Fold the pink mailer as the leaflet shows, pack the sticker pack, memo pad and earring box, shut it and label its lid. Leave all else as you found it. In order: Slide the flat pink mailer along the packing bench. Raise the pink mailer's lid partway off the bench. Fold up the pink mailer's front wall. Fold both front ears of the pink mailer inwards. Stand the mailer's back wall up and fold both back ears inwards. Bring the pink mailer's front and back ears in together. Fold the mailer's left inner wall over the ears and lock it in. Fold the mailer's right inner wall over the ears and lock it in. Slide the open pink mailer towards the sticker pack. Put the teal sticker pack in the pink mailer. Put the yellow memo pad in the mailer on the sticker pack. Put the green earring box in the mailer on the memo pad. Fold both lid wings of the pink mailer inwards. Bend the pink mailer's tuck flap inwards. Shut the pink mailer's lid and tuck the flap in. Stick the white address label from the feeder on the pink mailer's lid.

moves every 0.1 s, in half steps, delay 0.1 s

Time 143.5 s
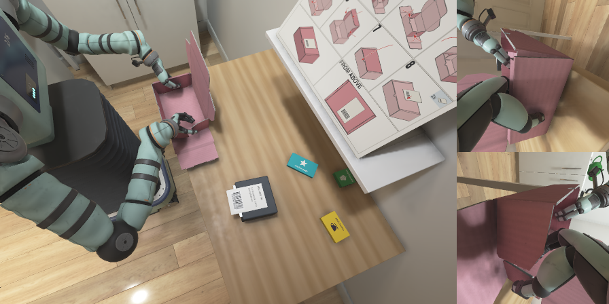C568 R468679350572566521463511592040t513507604i517561605m505559605e435641249 L447683400556580522464500593004t513467603i518450605m503450605e347659428

R494438514501500506500t500512501
R488444530499502512500t500506500i500496500m499498500
R478460560497502521500t501515498i499490498m500494499
R470476585495502531500t500504500i500499500m499500500
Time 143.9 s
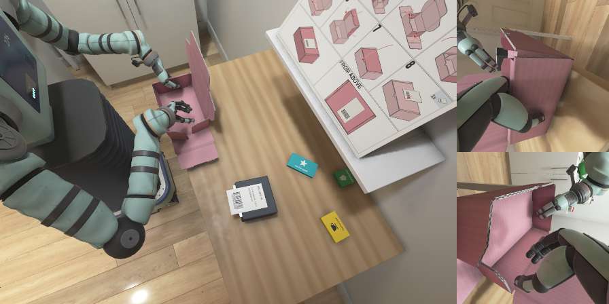C568 R466667355567571521463508593031t513516604i518558605m504559605e441637251 L447683400556580522464500593004t513467603i518450605m503450605e347659428

R467482598493504537500t500506499i500497499m500498499
R466484601493504537500t499499501i500505501m500502501
R467488598493504537500
R467496593493504537500i500503501e511494606
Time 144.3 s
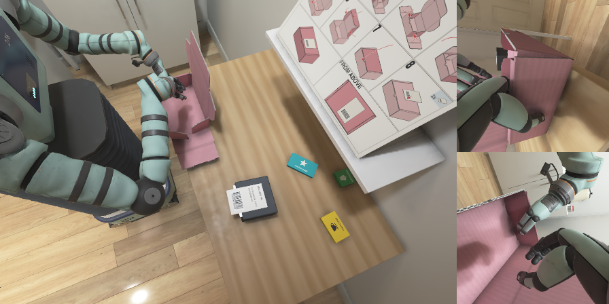C568 R458665376546588515465503593023t513521604i517556605m504557605e450637274 L448683400556580522464500593004t513467603i518450605m503450605e347659428

R469508588492502535500t500499500m500501500e499496600
R475514577494502529500
R484508545497502517500
hold
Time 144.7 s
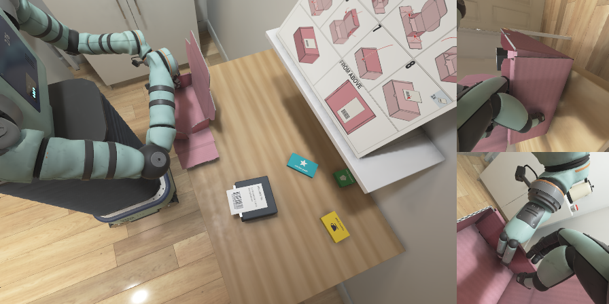C568 R452667394524597508466500594026t512520604i517558606m504559605e451636296 L447683400556580522464500593004t513467603i518450605m503450605e347659428

hold
hold
hold
hold
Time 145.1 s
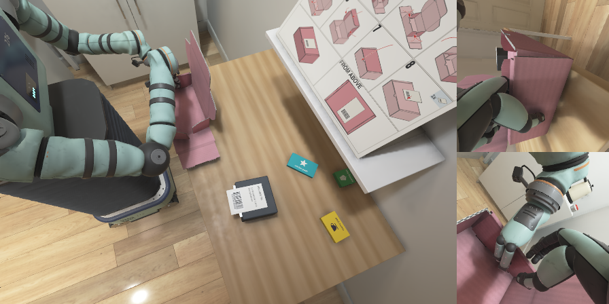C568 R452667395523597509466500594026t512520604i517558606m504559605e451635298 L447683400556580522464500593004t513467603i518450605m503450605e347659428

hold
R501498497
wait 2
Lm500509495
hold
R499502498 L499498498t500488495i500506497m501508496
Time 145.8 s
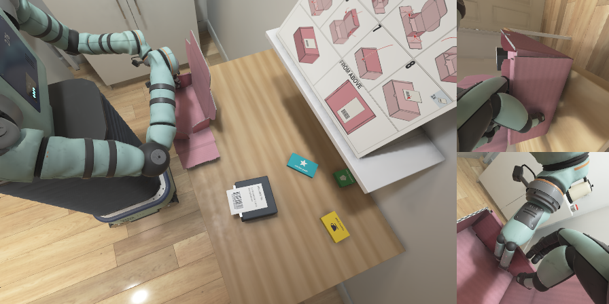C568 R452668395523597509466500594026t512520604i517558606m504559605e451636298 L447683400556580522464500593004t513467603i518450605m503450605e347659428

R498512501 L499500498t500491497i500504499m501506498
R498518501 L499500498t499494498i500502499m501505498
R498518496 L499500498t499495498i500501499
R499518494 L499500498t500497499i500501500m500502499
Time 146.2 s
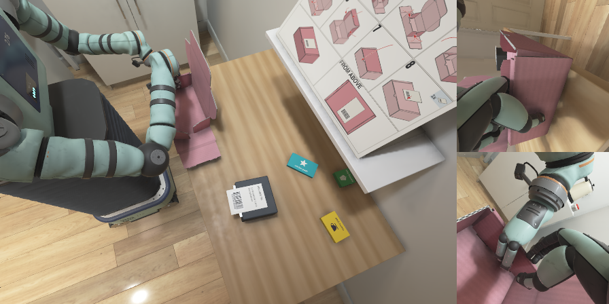C568 R452670395523597509466500594026t512520604i517557605m504559605e450637298 L447684400556580522464500593005t513468603i518450605m504450605e347659428

R502522495i501504501 Lt500499500i500501500m500500499
R502522495 Lt501500500i500499500m500499500
Ri501506501 Lt500501500i500498500m500498500
Rm500503501 Lt501501499i500497500m500497500
